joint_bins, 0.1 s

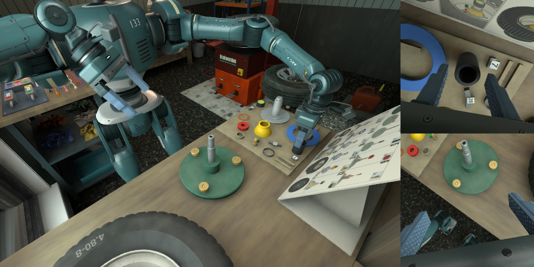R joints 102 45 -76 140 -91 74 -132, 327 -50 291, 33 43 -84, 78 -63 -1, 110. L joints 88 42 -105 56 -82 75 -157, 580 380 71, 0 0 -100, 18 -98 0, 52. Torso joints 433. Base. Camera 767 -158 526, -63 41 -66, 59 80 -6

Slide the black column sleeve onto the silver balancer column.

128 128 128 128 128 128 128 255 126 128 128 127 128 126 128 120 128 128 128 128
